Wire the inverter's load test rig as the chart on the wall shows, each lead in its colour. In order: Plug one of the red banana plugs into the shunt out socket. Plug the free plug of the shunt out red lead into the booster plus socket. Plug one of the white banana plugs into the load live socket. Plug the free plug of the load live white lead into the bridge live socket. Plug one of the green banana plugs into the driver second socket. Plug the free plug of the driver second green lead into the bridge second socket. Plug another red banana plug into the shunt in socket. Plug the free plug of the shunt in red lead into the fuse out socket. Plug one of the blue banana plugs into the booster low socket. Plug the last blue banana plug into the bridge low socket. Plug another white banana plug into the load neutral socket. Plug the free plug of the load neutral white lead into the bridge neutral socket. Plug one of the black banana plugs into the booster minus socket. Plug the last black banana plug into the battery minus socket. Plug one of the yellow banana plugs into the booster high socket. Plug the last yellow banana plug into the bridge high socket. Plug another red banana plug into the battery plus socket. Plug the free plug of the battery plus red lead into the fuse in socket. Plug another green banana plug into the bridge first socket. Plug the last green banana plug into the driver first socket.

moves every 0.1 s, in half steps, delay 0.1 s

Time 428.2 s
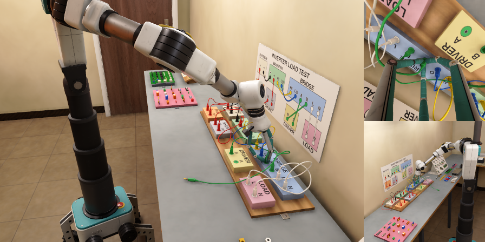C529 R584661469527596493477513596006t500491697i508505697m491502697e497544433

hold
R497510500t500521491i475485487m528486486
R497500500t500507498i491495497m510495497
R497496500t500499500i501500500m500500501
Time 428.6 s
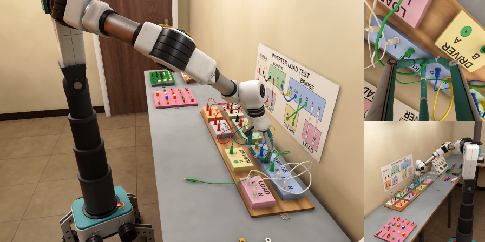C529 R584661469527596493477514596006t500491697i507505697m491502697e497544433

R497492500500500500500t500499500i501501500m499501500
Rt500499500i501501500m499501500
Rt500498500i501501500m498501499
Ri502501500
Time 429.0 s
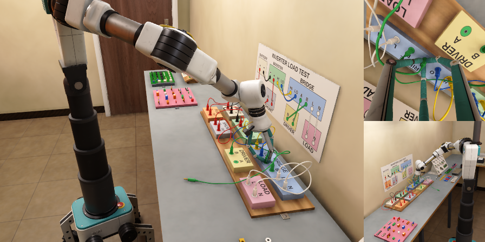C529 R584661469526596493477513596010t500488697i510506697m489503698e497543432

hold
hold
Rt500498501i502501501m498503501
Rt500496501i503502501m497504501
Rt500496502i504502502m497504502
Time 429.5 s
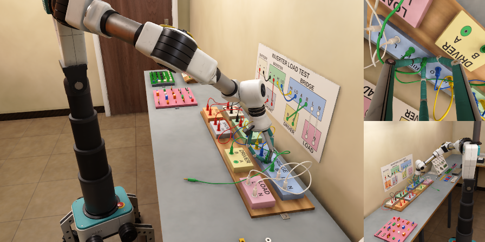C529 R584661469527596493477513596015t500486698i512507697m487504697e497543432

R494484501t500497501m498503501e503490500
R494462501t500498501i502501501
R492430501m499501500
R490396499502500504500
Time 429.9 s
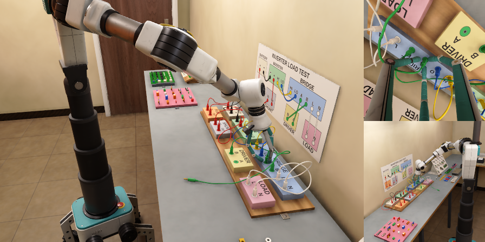C529 R584659469527596493477513596023t500482699i515509699m484509699e497542431

R483370496503500513500i501500500
R471352491507498526500
R443372484508496538500
R406418476510496545500
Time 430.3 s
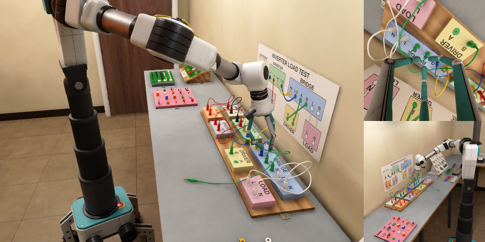C529 R582642468522597494477511597025t500481699i516509699m483509699e495534426

R374474467511496546500e471476460
R357522462511496543500e465488458
R355550462509496539500
R352566462509498536500
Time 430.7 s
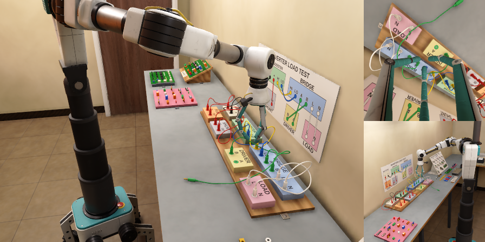C529 R568633465502600499474502596025t500481699i517509699m483509699e490529419

R355572465507498532500
R357578462507498529500
R368578465507498526500
R382578469505498522500
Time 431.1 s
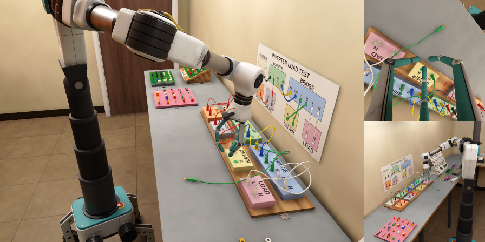C529 R542645458482598504473491596025t500481699i517509699m483509699e484530413

R406572476504498517500
R423562483503500513500
R442550488502500507500
R455540491
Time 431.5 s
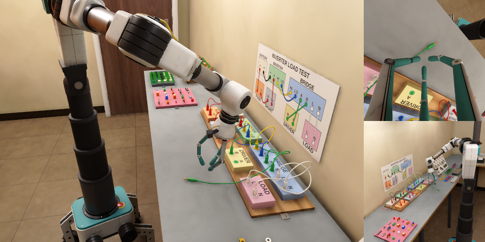C529 R526655454473596506473486595025t500481699i517509699m483509699e481532411

R467532493
R475524495
R483516496
hold
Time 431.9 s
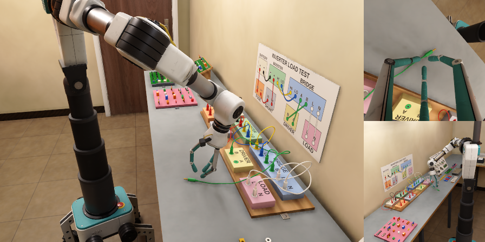C529 R519663453470595507473485595025t500481699i517509699m483509699e480533410

hold
R496498502
hold
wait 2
Rt500501500i499500500m501500500
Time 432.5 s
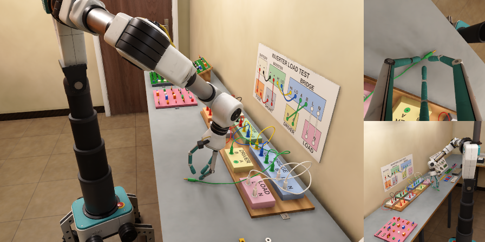C529 R518664453470595507473485595025t500481699i517509699m483509699e480534410

Rt500506498i493496498m507496498
Rt500501500i499499500m501500500
Rt500507498i492495497m508495497
Rt500497501i503502501m497502501
hold
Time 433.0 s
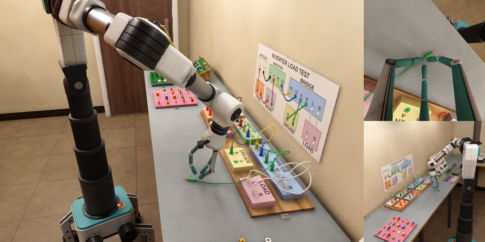C529 R518664453470595507473485595013t500486698i511506697m489506697e480534410

Ri505503502
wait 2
R489502504
R481508505
R472514505
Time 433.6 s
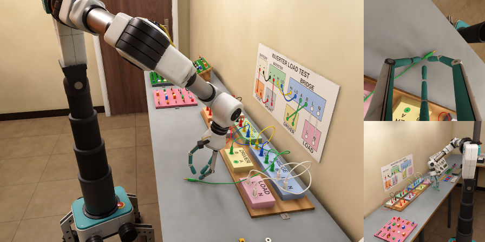C529 R518664453470595507473485595022t500482699i515509699m485509699e480534410

R469520506
R472522505
R478522505
R486518504
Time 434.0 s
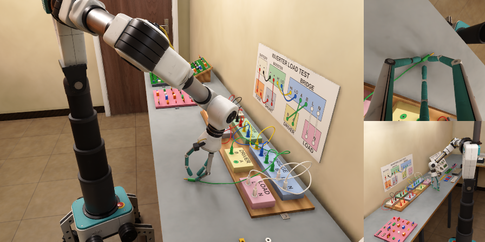C529 R514667453470595507473485595022t500482699i515509699m485509699e480534410

R492516504e512504510
R495512503
R496510502
R490506502
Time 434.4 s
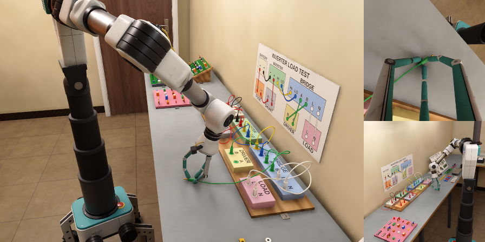C529 R512670454470595507473485595023t500482699i516509699m485509699e481535411

R485506503
R485506503500500500500i499501501
hold
Ri499500501
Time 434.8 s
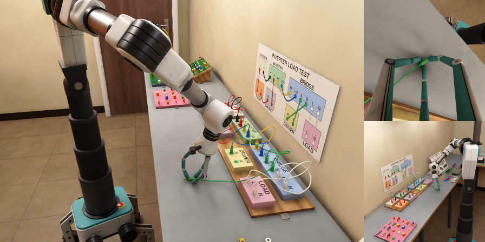C529 R511671454470595507473485595023t500483699i516509699m485509699e481535411

Rt500505498i493497498m506496498
Rt500506498i492496497m508495497
Ri493496498m507496498
Rt500496502i503502502m496502502
